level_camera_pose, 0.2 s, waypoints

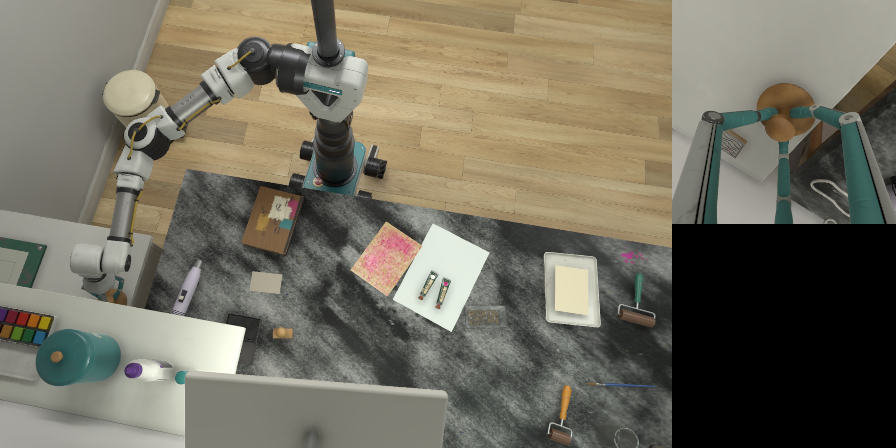R -733 1451 194, -22 94 -25, 96 17 -20, 20, tips 0 -17 198, 14 8 198, -15 8 199. Base. Camera 1484, -1 96 30, 100 1 0
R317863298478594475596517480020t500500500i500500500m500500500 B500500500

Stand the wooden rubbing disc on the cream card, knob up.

R318859299478594475596517480005t500504499i496498499m507497497
